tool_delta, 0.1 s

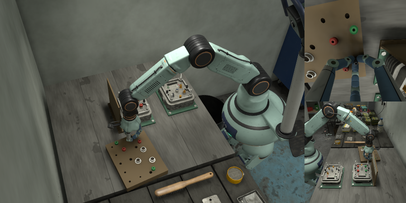R -91 1243 944, 1 100 0, 21 0 98, 7, tips 0 -10 147, 11 6 147, -10 6 147. Base. Camera 1287, 0 73 69, 100 -1 0

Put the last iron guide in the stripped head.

R500500500500500500493t500507497i492495496m508496496 B500500500
